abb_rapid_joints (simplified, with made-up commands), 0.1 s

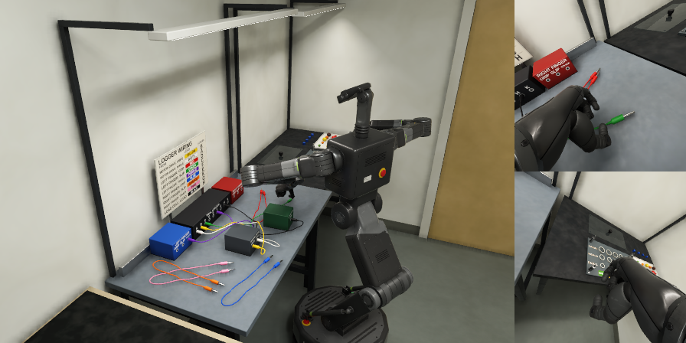R joints 72 90 -81 122 65 -51 36, 399 -387 1000, 0 0 -100, 100 8 0, 16, tips 17 25 106, 17 69 107, 6 44 74, -10 40 66, -22 39 60. L joints 70 39 -108 123 17 -75 125, 390 81 866, 8 -30 -95, -96 -27 0, 17, tips 17 -24 107, 17 -69 108, 7 -44 74, -10 -40 66, -22 -39 59. Torso joints 356. Base. Camera -1087 1389 1947, 72 -54 -43, -60 -80 -1
T_ROB_R: MoveAbsJ [72.5,90.2,-80.6,121.8,64.7,-50.7,35.7], v10, fine, tool0;
T_ROB_R: g_MoveTo 16.3;
T_ROB_R: Set_thumb [16.9,25.0,106.4];
T_ROB_R: Set_index [17.0,68.8,107.5];
T_ROB_R: Set_middle [6.2,43.7,74.3];
T_ROB_R: Set_ring [-10.1,40.4,66.0];
T_ROB_R: Set_little [-21.6,39.1,59.5];
T_ROB_L: MoveAbsJ [70.1,38.9,-108.3,123.3,16.7,-74.5,124.7], v10, fine, tool0;
T_ROB_L: g_MoveTo 17.1;
T_ROB_L: Set_thumb [17.3,-24.4,106.7];
T_ROB_L: Set_index [16.9,-69.5,107.9];
T_ROB_L: Set_middle [6.5,-43.7,73.7];
T_ROB_L: Set_ring [-10.1,-40.3,65.7];
T_ROB_L: Set_little [-21.6,-38.9,59.0];
Set_torso [356.3];
Set_base [0.0,0.0,0.0];

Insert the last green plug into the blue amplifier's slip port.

T_ROB_R: MoveAbsJ [72.5,90.2,-80.6,121.7,64.7,-50.6,35.6], v10, fine, tool0;
T_ROB_R: g_MoveTo 16.6;
T_ROB_R: Set_thumb [16.8,24.5,106.3];
T_ROB_R: Set_index [16.8,68.7,107.2];
T_ROB_R: Set_middle [5.9,43.8,74.9];
T_ROB_R: Set_ring [-10.2,40.4,66.3];
T_ROB_R: Set_little [-21.2,39.1,59.8];
T_ROB_L: MoveAbsJ [70.0,38.6,-108.4,122.6,16.5,-73.9,124.4], v30, fine, tool0;
T_ROB_L: g_MoveTo 17.4;
T_ROB_L: Set_thumb [17.2,-24.3,106.7];
T_ROB_L: Set_index [16.8,-69.3,107.8];
T_ROB_L: Set_middle [6.5,-43.7,73.8];
T_ROB_L: Set_ring [-10.1,-40.2,65.0];
T_ROB_L: Set_little [-21.3,-38.9,59.0];
Set_base [-0.1,-0.1,0.0];
